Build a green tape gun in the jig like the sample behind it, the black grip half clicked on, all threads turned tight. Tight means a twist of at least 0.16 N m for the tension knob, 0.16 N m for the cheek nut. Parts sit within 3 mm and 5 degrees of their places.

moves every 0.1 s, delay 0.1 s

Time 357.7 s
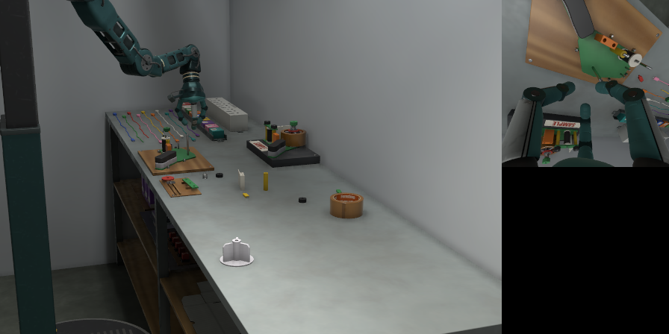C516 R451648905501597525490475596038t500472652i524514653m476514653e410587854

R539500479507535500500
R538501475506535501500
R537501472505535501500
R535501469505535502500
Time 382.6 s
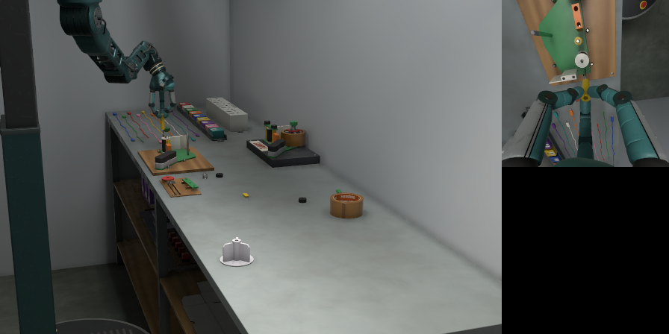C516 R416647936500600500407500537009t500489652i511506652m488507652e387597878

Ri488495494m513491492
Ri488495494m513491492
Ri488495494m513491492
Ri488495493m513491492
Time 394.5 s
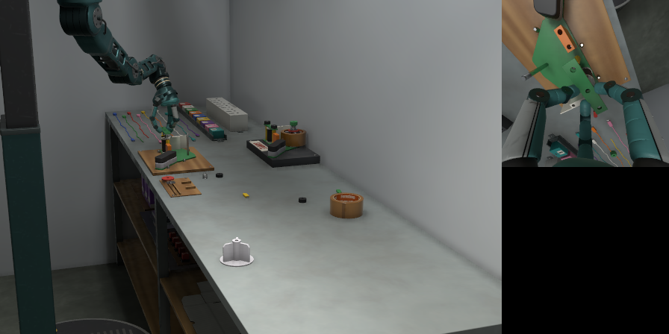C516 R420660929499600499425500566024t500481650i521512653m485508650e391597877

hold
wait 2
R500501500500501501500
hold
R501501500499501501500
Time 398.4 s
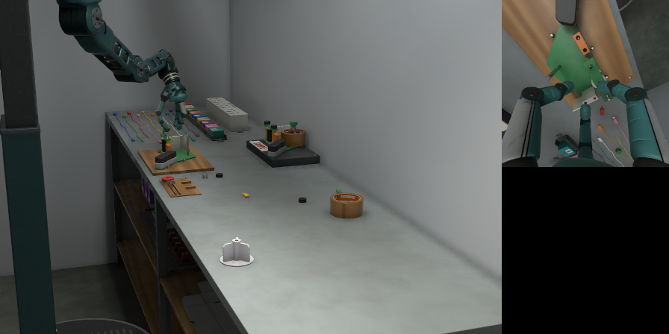C516 R431653924496600497426499567043t500470653i526515653m475515652e398597875

R550496465500496499500
R548501461501496499500
R545506457501497499500
R541509455500497499500
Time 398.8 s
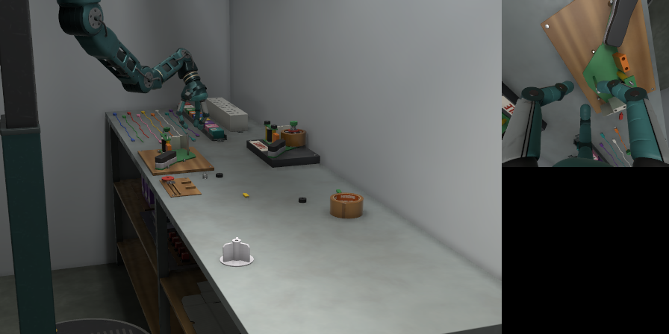C516 R452653908497600498422498563043t500470653i526515653m475515652e407605864

R537511452500496499500
R532512449501496498500
R527513446501496498500
R523512444501496498500
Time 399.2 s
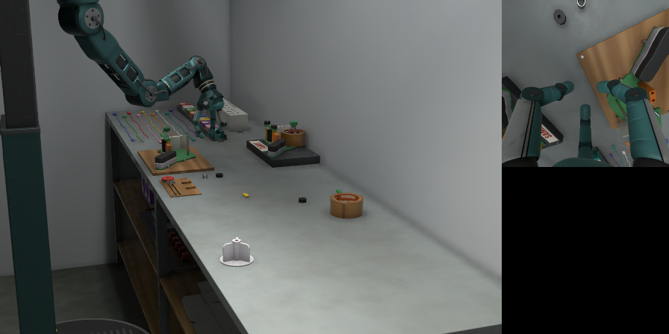C516 R466658887498600499419499558043t500470653i526515653m475515652e410614850

R518512443500496499500
R513512445500496499500
R507512455500497499500
R503512468500498499500
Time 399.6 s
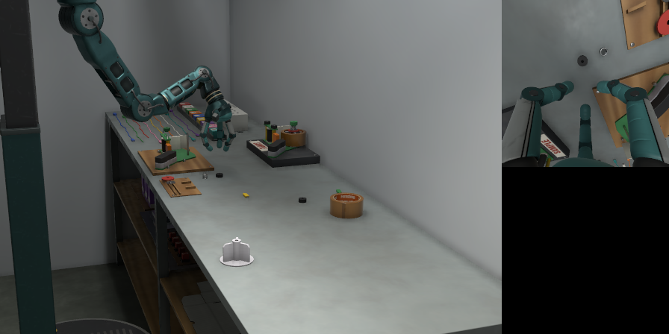C516 R472663865499600500416499554043t500470653i526515653m475515652e407622835

R501511482
R500509493
R500505498
hold
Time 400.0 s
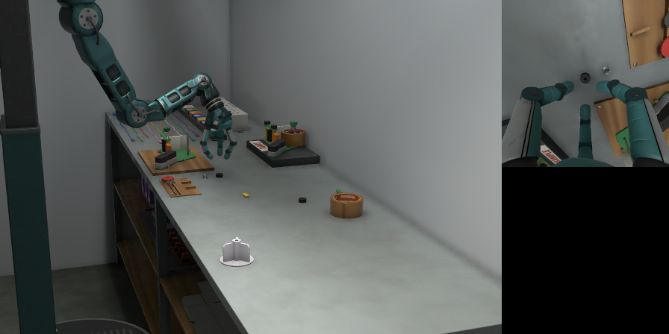C516 R472666860500600500415500553043t500470653i526515653m475515652e406624832

R500500500
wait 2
R500505500e500506500
R500513500e500514500
R500521500e500521500
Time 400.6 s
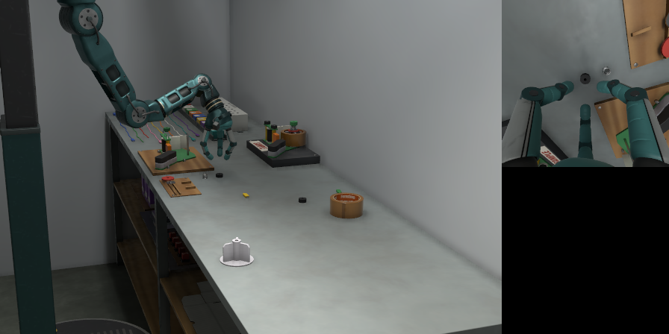C516 R472668860500600500415500553043t500470653i526515653m475515652e405627832

R500523500e500523500
R500521500e500522500
R500514500e500516500
hold
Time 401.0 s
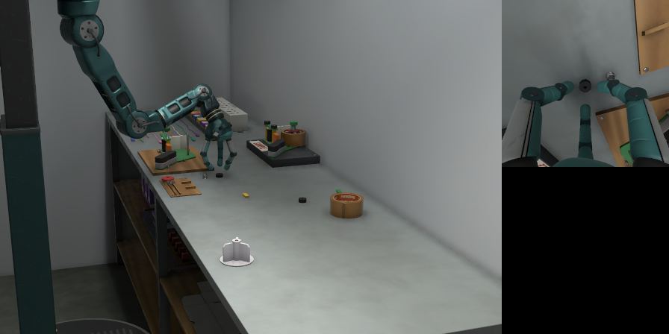C516 R472677860500600500415500553043t500470653i526515653m475515652e405635832

hold
hold
hold
Rt500502500i499499500m501500500
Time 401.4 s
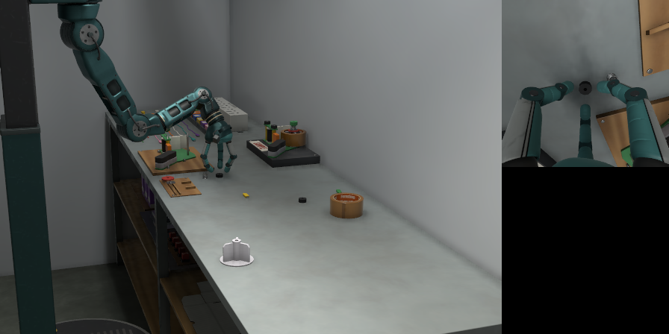C516 R472677860500600500415500553042t500470653i526515653m475515652e406635832

Rt500502499i498499499m502499499
Rt500506498i493496498m506496498
Rt500503500i497498500m502499500
Rt500502499i497498499m503498499
Rt500498501i501501501m498501501
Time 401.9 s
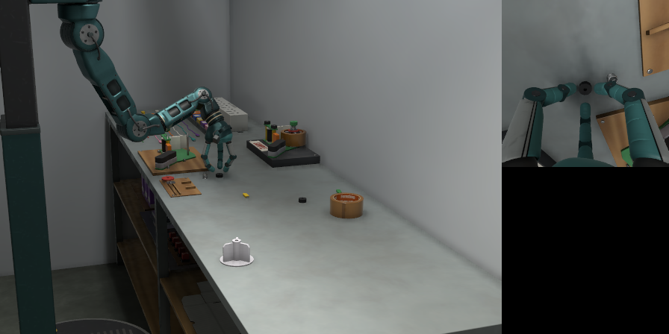C516 R472678860500600500415500553034t500474652i521512652m478513652e405635832

Rt500501500i498499500m501499500
R500504500t500506499i493496498m506496498
R500511500t500499501i501500501m499501501
R500513500t500498501m498501501
R500510501
R500505500i502501500
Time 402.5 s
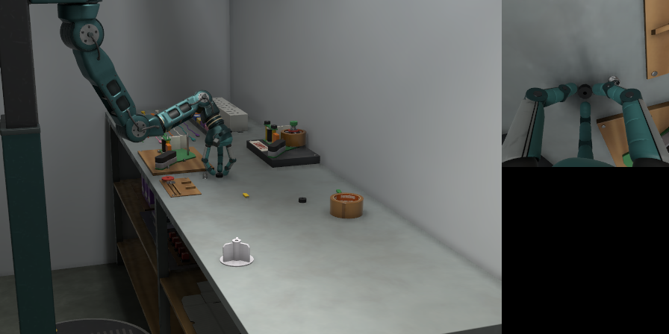C516 R472681860500600500415500553033t500475653i521512653m479512652e405636832

R500502500
hold
hold
Rt500504500i497498500m503498500
Rt500505500i496498500
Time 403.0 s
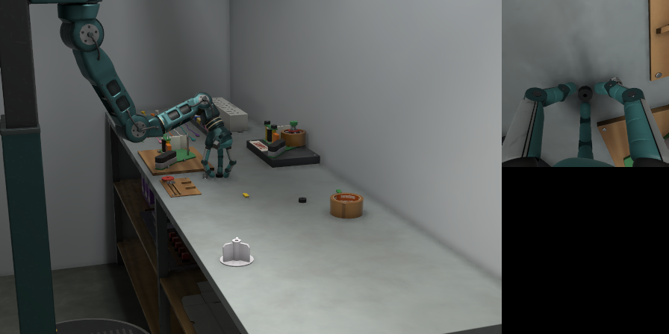C516 R472682860500600500415500553033t500475653i521512652m479512652e405636832

Rt500505500i496498500m504498500
Rt500505500i496498500m504498500
Rt500505500i496498500m504498500
Rt500505500i496498500m504498500
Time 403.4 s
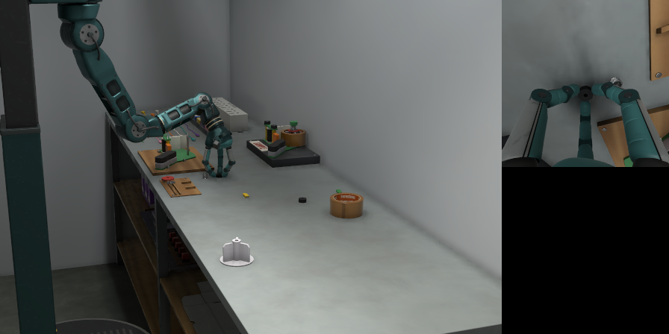C516 R472682860500600500415500553022t500482653i517510653m483510653e405636832

Rt500502499i498499499m502499499
Rt500505497i493496496m507496496
R500501500t500509495i488493493m512493493
Rt500511495i486492493m513492493
hold
